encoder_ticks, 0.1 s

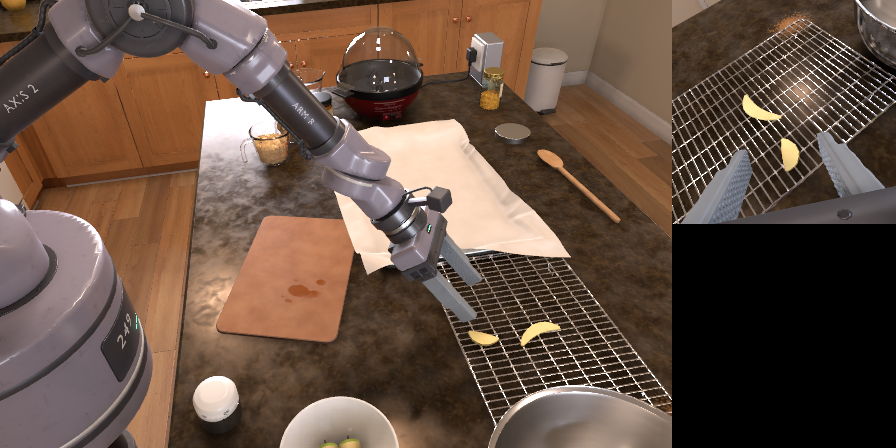R joints 0 53 92 -102 20 -66, 689 -72 114, 58 -29 -76, -46 -89 0, 66. Torso joints 286. Camera 439 -565 676, 9 78 -62, 99 -16 -5
2042,2653,3093,889,2278,1297,66,286

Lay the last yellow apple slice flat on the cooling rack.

2029,2595,3149,926,2288,1270,70,286
